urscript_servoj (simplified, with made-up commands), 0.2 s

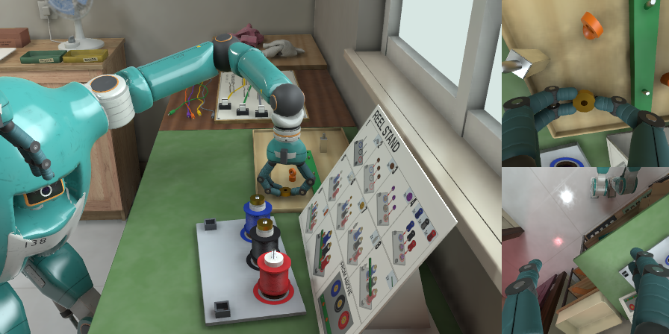R joints 163 85 -84 111 132 -111 -23, 379 -223 280, 0 0 -100, 0 100 0, 126, tips 0 -75 146, 12 74 147, -12 74 147. L joints 114 97 -82 106 -80 82 54, 501 377 9, 0 0 -100, 94 33 0, 21, tips 0 20 129, 12 -18 130, -12 -19 130. Torso joints 292. Base. Camera 1009 -551 628, -49 74 -46, 84 54 -2
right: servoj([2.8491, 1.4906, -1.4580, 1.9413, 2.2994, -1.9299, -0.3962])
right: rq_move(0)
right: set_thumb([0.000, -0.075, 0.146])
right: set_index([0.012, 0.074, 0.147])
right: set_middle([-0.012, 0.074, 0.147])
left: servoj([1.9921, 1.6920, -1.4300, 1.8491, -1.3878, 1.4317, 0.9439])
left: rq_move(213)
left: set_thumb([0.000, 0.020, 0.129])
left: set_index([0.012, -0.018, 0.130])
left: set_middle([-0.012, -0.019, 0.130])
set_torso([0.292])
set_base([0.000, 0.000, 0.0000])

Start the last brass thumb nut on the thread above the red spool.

left: servoj([2.0281, 1.7004, -1.3960, 1.8381, -1.3613, 1.4981, 0.9389])
left: rq_move(243)
left: set_thumb([0.000, 0.014, 0.126])
left: set_index([0.012, -0.013, 0.128])
left: set_middle([-0.012, -0.013, 0.128])
set_base([0.000, 0.000, 0.0001])
